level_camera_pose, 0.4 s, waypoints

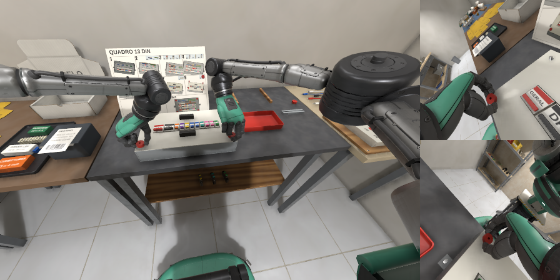R 87 348 372, 1 100 1, 43 0 -90, 20, tips 16 30 124, 24 64 125, 6 65 125, -10 41 62, -21 40 56. L -228 349 323, 0 100 -1, 99 0 10, 21, tips 15 -29 123, 23 -65 124, 6 -66 124, -10 -40 63, -21 -39 57. Base. Head -9 38. Camera 427, 1 72 70, 100 -2 0
R522587343501600501543500410020t500500500i500500500m500500500r500500500l500500500 L443587331500600499599500510021t500500500i500500500m500500500r500500500l500500500 B500500500 E500500

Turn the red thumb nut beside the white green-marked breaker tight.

R522587343501600501490501401005t501515496i499493498m500494498r500500497l500500497 L443587331500600499590499457005t500488497i500504499m500505499r500500496l500499496
